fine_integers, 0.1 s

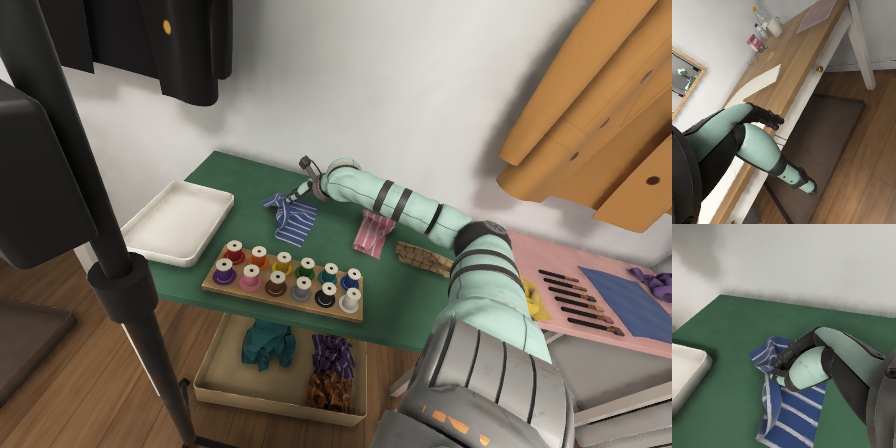R 561 -528 77, 51 42 -75, 42 -88 -22, 0, tips 14 31 104, 18 44 104, 5 41 105. L 666 220 168, 0 0 -100, -99 -16 0, 81, tips 13 10 103, 18 -89 104, 3 -89 105. Base. Head -55 30. Camera 211 -75 500, 31 -71 -63, -78 -57 26
56100,-52752,7731,-26074,-4773,-8777,0,1372,3130,10357,1799,4435,10413,543,4077,10548,66638,22001,16796,23927,-20313,-2,8060,1270,1031,10332,1783,-8900,10427,341,-8949,10526,0,0,0,-9609,5225

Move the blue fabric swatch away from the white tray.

56191,-50873,8505,-25781,-4455,-9629,0,1494,4656,9695,1727,3498,10003,416,3399,10149,66624,21989,16810,23928,-20316,1,8060,1269,1031,10332,1783,-8900,10427,341,-8949,10526,-3,-6,-4,-9606,5226
